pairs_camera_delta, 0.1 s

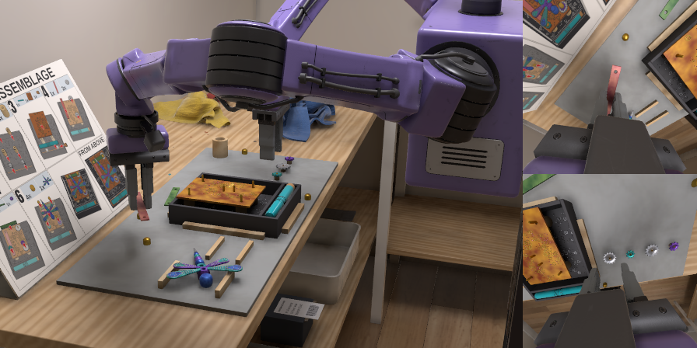R 19 -49 1522, -1 93 37, 30 -35 89, 41. L -202 44 1287, -2 93 36, 96 -8 26, 13. Base. Camera 597, 1 -93 -36

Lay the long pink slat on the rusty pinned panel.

R: position x=+0 y=+0 z=+0 | L: position x=+56 y=-14 z=+43 rotation rx=+0.3 ry=-24.7 rz=-9.6 grip=-4 | base forward=+0 left=+0 turn_left=+0.0
